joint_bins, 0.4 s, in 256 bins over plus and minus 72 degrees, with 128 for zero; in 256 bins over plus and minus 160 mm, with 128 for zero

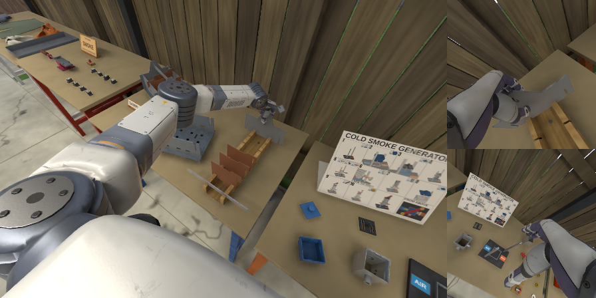R joints -43 80 89 118 93 -99 18, 363 -468 508, 0 0 -100, 100 0 0, 96, tips 15 -12 123, 21 106 124, 4 106 125, -13 107 122, -28 104 102. L joints 76 25 -97 46 73 -33 25, 778 230 140, 6 -1 -100, -99 13 -6, 18, tips 15 -30 125, 21 -63 125, 4 -64 125, -12 -64 121, -28 -66 109. Torso joints 809. Head 33 50. Camera 115 42 716, 54 35 -77, 54 -84 0

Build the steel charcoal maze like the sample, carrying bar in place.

128 128 128 128 128 128 128 255 128 128 128 128 128 128 128 128 128 128 128 128 128 128 128 128 128 128 129 127 128 129 1 128 123 128 128 133 128 128 133 128 128 133 128 128 133 128 128 128 128
